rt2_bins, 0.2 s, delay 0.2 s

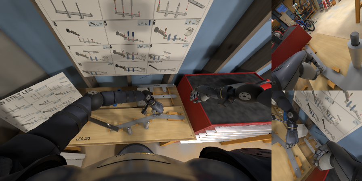R 385 -363 251, -1 9 -100, 90 43 3, 3, tips 15 38 125, 21 56 125, 4 56 125, -13 57 122, -28 58 109. L 392 -176 35, 1 -1 -100, 36 93 -1, 0, tips 27 -40 122, 16 -60 125, 7 -44 66, -10 -42 59, -22 -40 53. Base. Camera 123 -3 722, 59 -3 -80, -4 -100 0

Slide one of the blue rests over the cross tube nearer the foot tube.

0 128 128 128 128 128 128 246 128 128 128 128 128 128 128 128 128 128 128 128 128 128 128 125 129 127 130 129 118 244 128 129 128 128 126 129 128 128 130 128 128 129 128 128 130 128 128 128
